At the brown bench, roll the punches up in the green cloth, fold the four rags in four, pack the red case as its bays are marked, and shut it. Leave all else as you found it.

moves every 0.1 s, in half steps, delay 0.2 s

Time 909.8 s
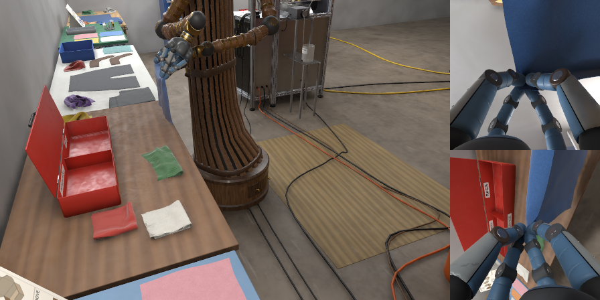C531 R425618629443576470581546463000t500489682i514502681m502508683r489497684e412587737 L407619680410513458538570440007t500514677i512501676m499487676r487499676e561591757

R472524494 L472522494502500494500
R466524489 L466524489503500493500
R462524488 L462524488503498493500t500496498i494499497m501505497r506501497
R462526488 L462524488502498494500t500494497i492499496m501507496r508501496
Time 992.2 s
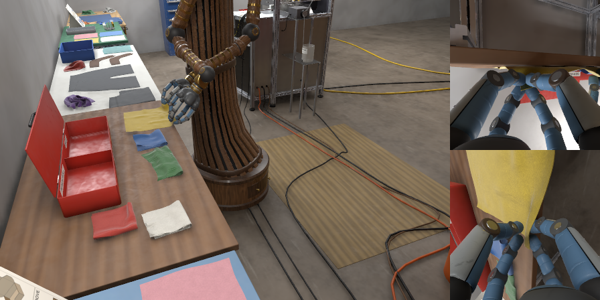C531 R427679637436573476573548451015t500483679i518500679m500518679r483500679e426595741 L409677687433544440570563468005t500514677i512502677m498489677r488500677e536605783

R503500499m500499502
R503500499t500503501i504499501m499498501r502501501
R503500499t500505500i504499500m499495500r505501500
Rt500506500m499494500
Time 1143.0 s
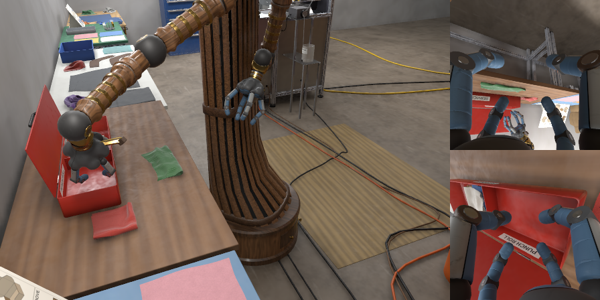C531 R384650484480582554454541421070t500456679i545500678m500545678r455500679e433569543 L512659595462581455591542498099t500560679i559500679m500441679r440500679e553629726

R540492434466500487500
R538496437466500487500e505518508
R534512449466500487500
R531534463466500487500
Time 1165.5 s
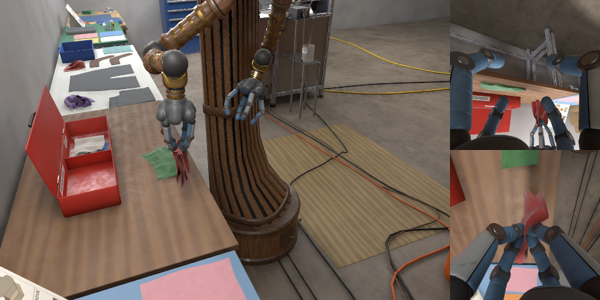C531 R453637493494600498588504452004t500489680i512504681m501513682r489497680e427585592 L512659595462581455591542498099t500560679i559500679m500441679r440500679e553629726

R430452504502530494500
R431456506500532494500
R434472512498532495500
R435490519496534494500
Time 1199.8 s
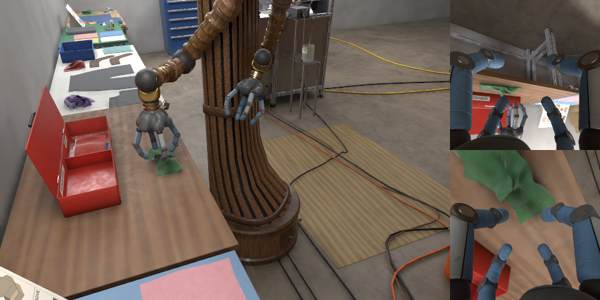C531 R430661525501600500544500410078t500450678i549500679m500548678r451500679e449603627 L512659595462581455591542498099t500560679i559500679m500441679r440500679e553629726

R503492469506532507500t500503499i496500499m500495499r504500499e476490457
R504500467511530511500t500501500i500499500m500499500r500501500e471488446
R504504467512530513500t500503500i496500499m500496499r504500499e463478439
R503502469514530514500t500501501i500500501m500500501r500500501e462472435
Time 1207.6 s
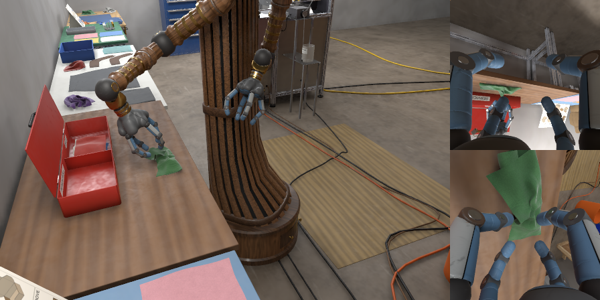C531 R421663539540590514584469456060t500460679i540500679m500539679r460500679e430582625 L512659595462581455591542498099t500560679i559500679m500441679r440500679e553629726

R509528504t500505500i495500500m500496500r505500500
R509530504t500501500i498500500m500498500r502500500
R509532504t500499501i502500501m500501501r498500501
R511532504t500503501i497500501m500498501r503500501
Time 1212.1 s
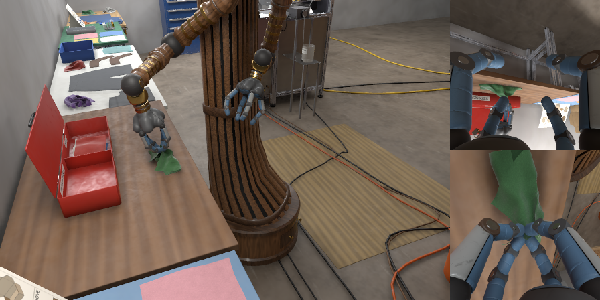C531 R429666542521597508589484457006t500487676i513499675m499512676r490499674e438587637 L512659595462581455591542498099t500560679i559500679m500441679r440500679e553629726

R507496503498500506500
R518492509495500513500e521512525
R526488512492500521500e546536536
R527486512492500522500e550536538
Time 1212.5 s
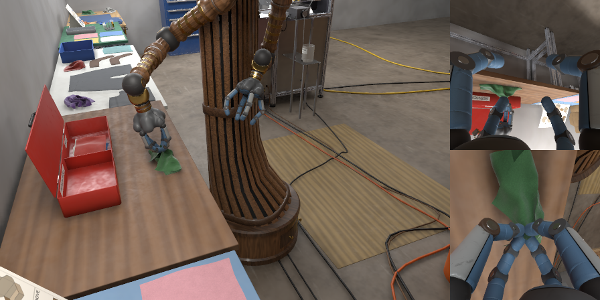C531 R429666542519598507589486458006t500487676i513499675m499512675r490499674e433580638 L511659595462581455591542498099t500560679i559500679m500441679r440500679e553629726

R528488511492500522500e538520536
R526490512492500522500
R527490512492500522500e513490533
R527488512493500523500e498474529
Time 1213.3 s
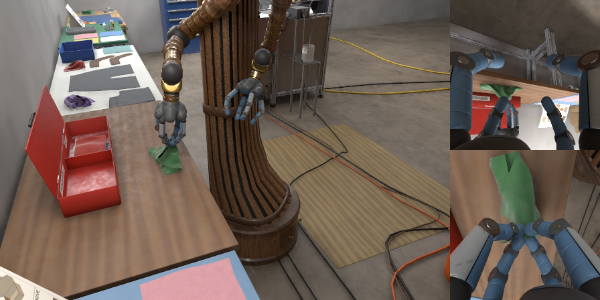C531 R439662546484599495590512458006t500487676i513499675m499512676r489499674e443582652 L512659595462581455591542498099t500560679i559500679m500441679r440500679e553629726

R531506514493500519500e490480505
R532506512492500521500e498492506
R529504513492500521500e501500503
R529506513492500521500e502502501
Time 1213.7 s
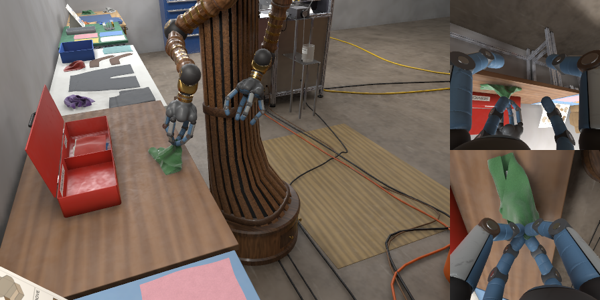C531 R444663549470595489587523457006t500487676i513499675m499512676r489499674e440575654 L512659595462581455591542498099t500560679i559500679m500441679r440500679e553629726

R527508512493500519500e500506496
R526512512494500517500e506512496
R522516510494500515500e510518495
R522516510495500513500e505514491
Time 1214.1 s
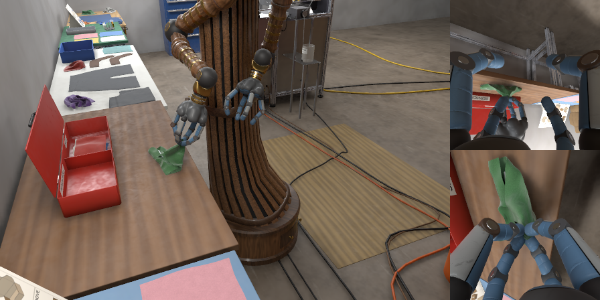C531 R449665551458589484584532455006t500487676i513499675m499512676r490499674e440576655 L512659595462581455591542498099t500560679i559500679m500441679r440500679e553629726

R522516510497500514500e500516487
R520516510496500516500e508520490
R521518508494500515500
R522516508495500513500
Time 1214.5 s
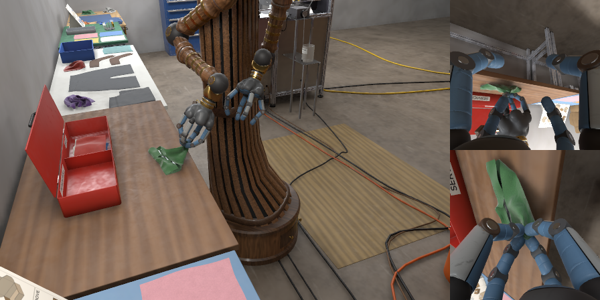C531 R453668553447583481579540454006t500487676i513499675m499512676r490499674e441579653 L512659595462581455591542498099t500560679i559500679m500441679r440500679e553629726

R519512507496500511500
R511506504
hold
hold
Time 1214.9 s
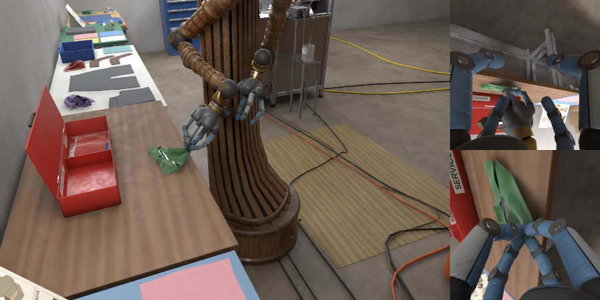C531 R457672555440577478575545452006t500487676i513499675m499512676r490499674e445584652 L512659595462581455591542498099t500560679i559500679m500441679r440500679e553629726

L530498477500510500500t500501500i502500500m500498500r499500500
L558498453500520500500t500502500i503500500m500497500r497500500
L572496439500522500500
L571496441500522500500t500503500i502500500m500497500
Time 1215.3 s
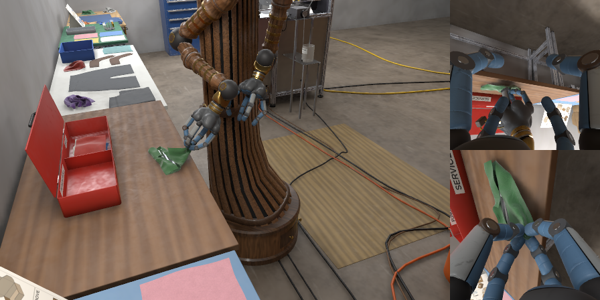C531 R456672555440577478575545452006t500487676i513499675m499512676r490499674e445584652 L515659592460581456591541494100t500560679i560500679m500440679r440500679e555630723

L568496444500524500500i502500500r498500500
L568496444500524500500t500503500i503500500m500497500r498500500
L567496446500522500500r498500500
L561498446500522500500t500502500i503500500m500498500r497500500
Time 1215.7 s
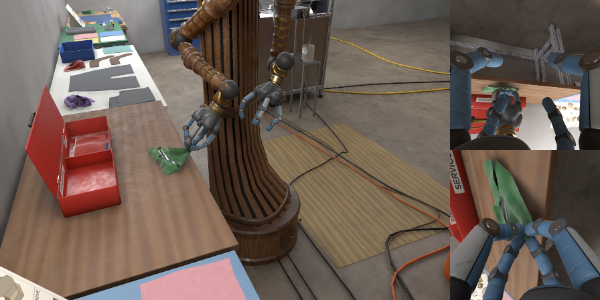C531 R457672554440577478575545452006t500487676i513499675m499512676r490499674e445584652 L530658579453581464588541478106t500563679i563500679m500437679r437500679e566633705

L531504439500528500500r498500500
L502508432501532498500t500502500i502500500m500498500r498500500
L487510433501534498500
L484510434500534500500t500502500i502500500m500498500r498500500
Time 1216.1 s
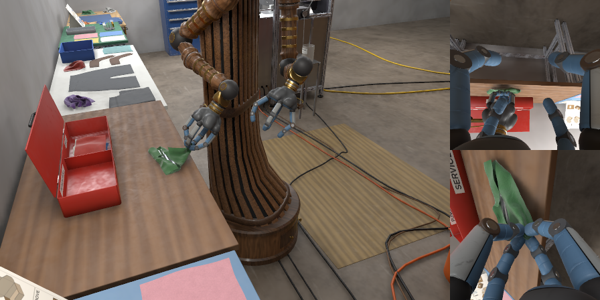C531 R457672555440577478575545452006t500487676i513499675m499512676r490499674e445584652 L539659566447581474582541461110t500565679i565500679m500435679r435500679e580632686

L482510434500536500500
L482510434498536499500i502500500m500498500r498500500
L482510434498534499500t500501500
L480510433498534499500t500502500i502500500m500498500r498500500
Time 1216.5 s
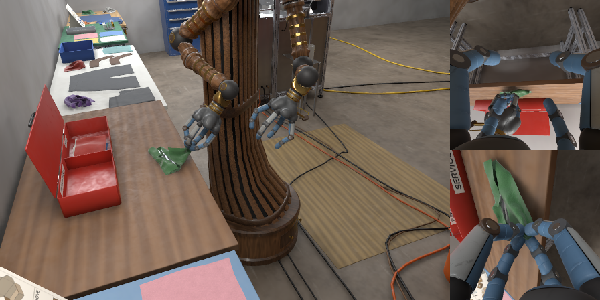C531 R457672554440577478575545452006t500487676i513499675m499512676r490499674e445584652 L535661551443582490569541441114t500567679i567500679m500433679r433500679e592625662

R499498502 L480510433498534499500
L481510435498532499500t500502500i502500500m500498500r498500500
L483510442499530497500
L485510449499526497500
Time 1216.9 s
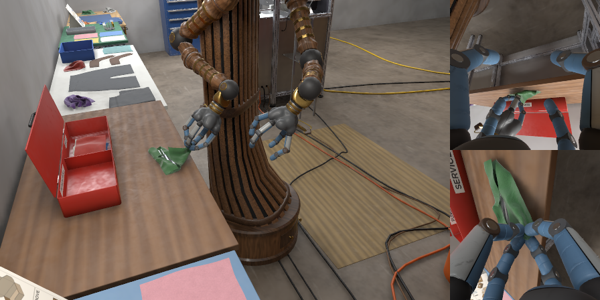C531 R457672554440577478575545452006t500487676i513499675m499512676r490499674e445584652 L531664537443582506551541424117t500569679i569500679m500432679r432500679e596610637

L488506459498520499500
L492502480498510499500
L497500497
hold
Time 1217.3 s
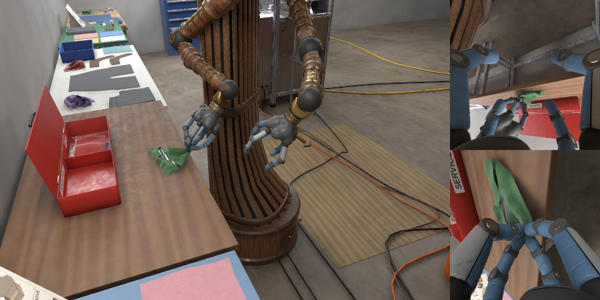C531 R457672554440577478575545452006t500487676i513499675m499512676r490499674e445584652 L528665526445582516536541416119t500570679i570500679m500431679r431500679e589592617

hold
L499498502498500499500
hold
hold
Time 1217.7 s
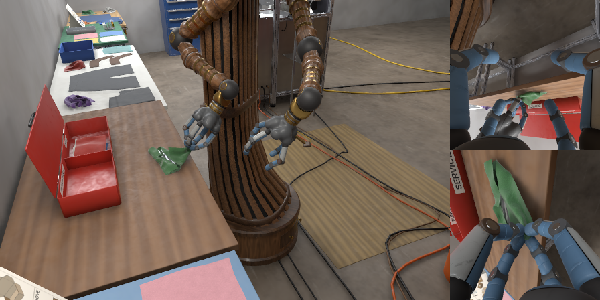C531 R457671555440577478575545452006t500487676i513499675m499512676r490499674e445584652 L528665526445582516537541416119t500570679i570500679m500431679r431500679e588591616

hold
R508498507499500504500 L500500504
R514498509498500506500
R517500511498500506500e497508490
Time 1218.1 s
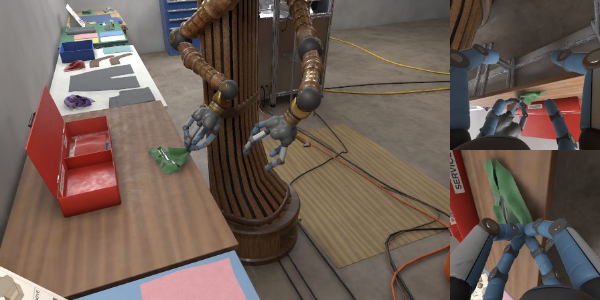C531 R457672554440577478575546452006t500487676i513499675m499512676r490499674e445584652 L528665526445582515537540416119t500570679i570500679m500431679r431500679e588591616

R517500511498500506500e491506484
R515500510498500506500e497508486
R515500510499500504500e503510493
R517500513499500504500m501494497
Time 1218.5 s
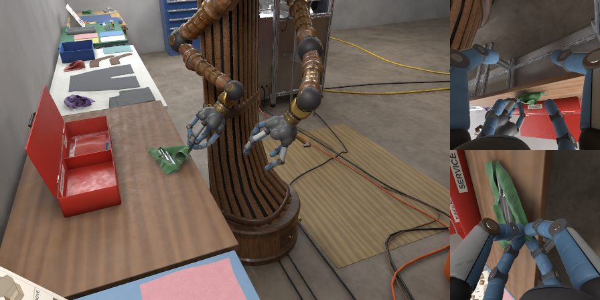C531 R460671556436573477573548452006t500487676i513499675m499512676r490499674e445585650 L528666526445582515537540416119t500570679i570500679m500431679r431500679e588592616

R517500513498500506500
R513502511498500506500
R512506509499500504500t500503499
R510508508
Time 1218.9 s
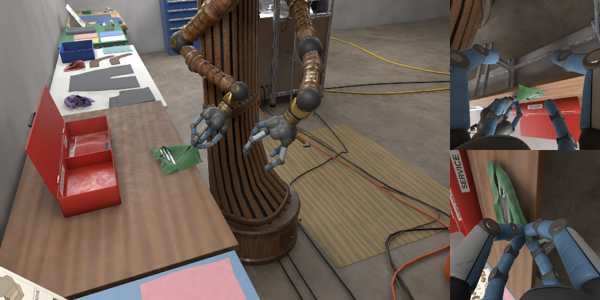C531 R463672558434571476571550451006t500487676i513499675m499512676r490499674e446587650 L528666526445582515537540416119t500570679i570500679m500431679r431500679e588592616

R510508508499500502500
R510508508499500504500i494501497
R510508508499500504500r503500498
R509508510499500504500
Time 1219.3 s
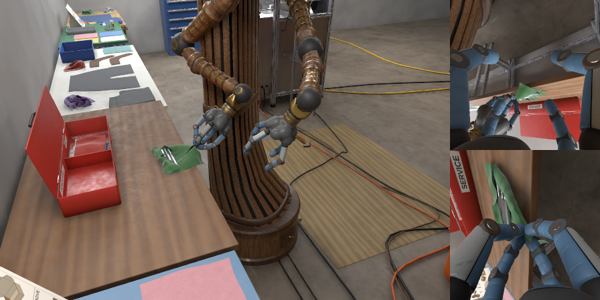C531 R466674560432569475570551451005t500487676i513499675m499512676r490500674e447589649 L528666526445582515537540416119t500570679i570500679m500431679r431500679e588592616

R509506510
R506502507m502493497
hold
hold
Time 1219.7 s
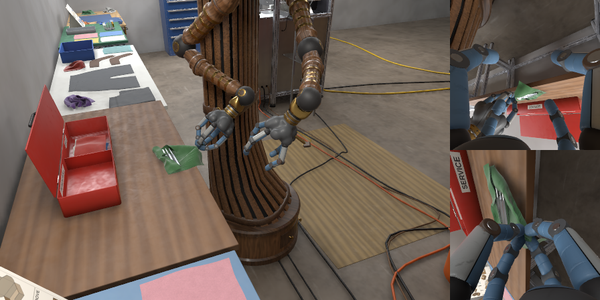C531 R467675561430567474569553450005t500487676i513499676m498512676r490499674e448591649 L528666526445582515537540416119t500570679i570500679m500431679r431500679e588592616

hold
Ri493501497
hold
Rr503501499
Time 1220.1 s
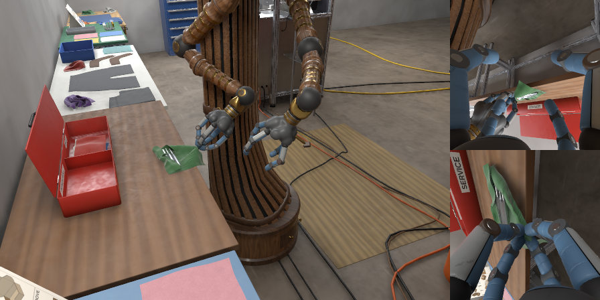C531 R467675561431567474569553450005t500487676i513499676m499511676r490499674e448591649 L528666526445582515537540416119t500570679i570500679m500431679r431500679e588592616

Rt500504499
Rm502493496
Rt500504498r504501498
Rt500504498i492501496m502492496r505500498
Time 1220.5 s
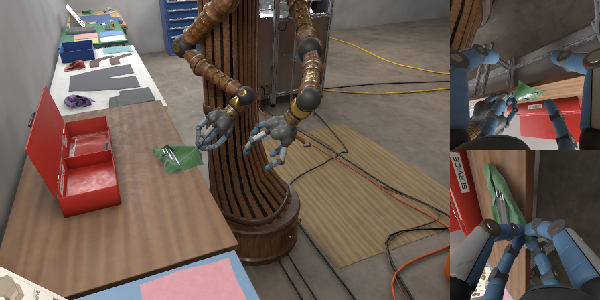C531 R467675561431567474569553450005t500487677i513499676m498512677r490500675e448591649 L528666526445582515537540416119t500570679i570500679m500431679r431500679e588592616

R500500504
R498508506
R495514507501500498500
R495516509
R494516511501502496500
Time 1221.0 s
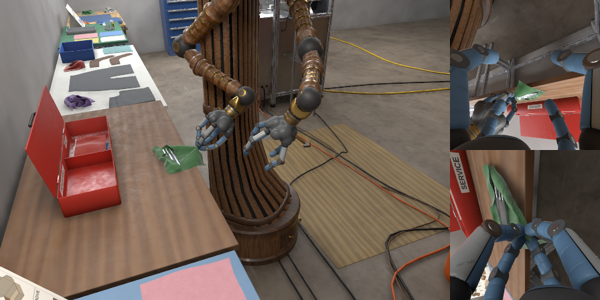C531 R467676561431567474569553450004t500488677i513499676m498512677r491499675e449591649 L528666526445582515537540416119t500570679i570500679m500431679r431500679e588592616

R495516509
R495514507500500496500
R498508506
hold
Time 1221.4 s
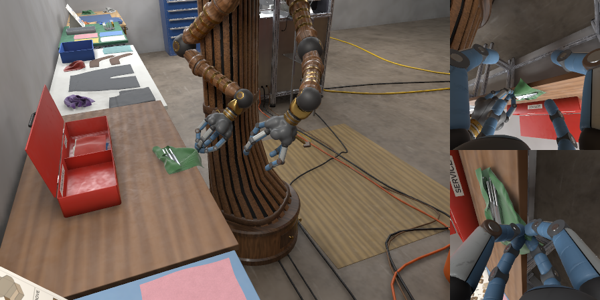C531 R466680563432569476570552450004t500488677i513499676m499512677r491499675e449591649 L528666526445582515537540416119t500570679i570500679m500431679r431500679e588592616

R502500505t500502499i495501498m501495497r501501499
R502500505501500498500t500496501i502501501m501503500r494501502
Rt500492502i507501502m502508502r489501504
R501500503t500494502i507501502
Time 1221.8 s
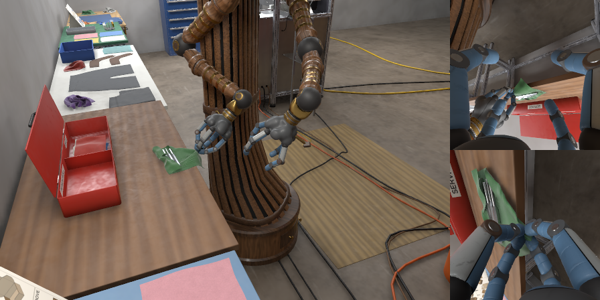C531 R466681563433570475571550450004t500488677i513499677m498512677r490499675e448590650 L528666526445582515537540416119t500570679i570500679m500431679r431500679e588592616

Rt500492501i510501501m501510501r490500502
R503500503501500498500t500497501i504500501m500505501r496500501
R503500503t500493500i508500500m500508500r493500500
Rt500497500i503500500m500503500r497500500
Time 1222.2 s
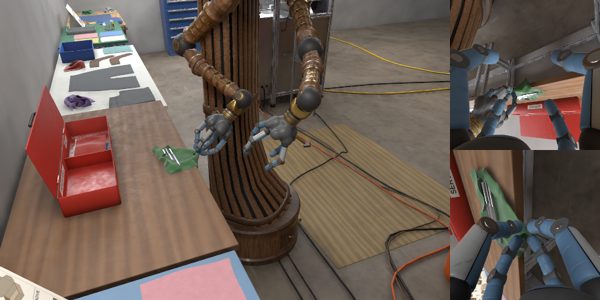C531 R467682563433570476571550450021t500480679i520500678m500520679r480500679e448590650 L528666526445582515537540416119t500570679i570500679m500431679r431500679e588592616

R501500503501500498500t500493500i508500500m500507500r492500500
R503500503t500498499i503500500m500502500r497500500
Rt500493499i507500500m500507500r493500500
R505498504t500497500i503500500m500503500r497500500
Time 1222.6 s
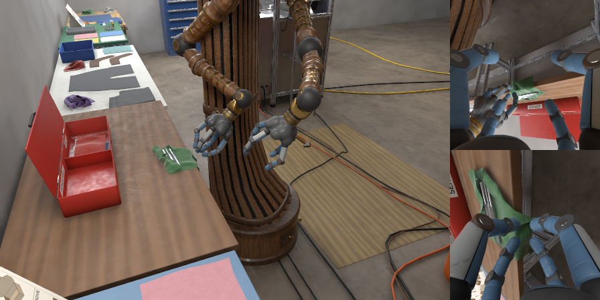C531 R467682564434571476572549451033t500473679i526500679m500526679r474500679e448590650 L528666526445582515537540416119t500570679i570500679m500431679r431500679e588592616

R513490505501500498500t500493500i507500500m500508500r493500500
R524482505501500496500t500497500i504500500m500504500r496500500
R528480506502500494500t500492500i508500500m500508500r492500500
R523476502502500494500t500497500i503500500m500503500r496500500
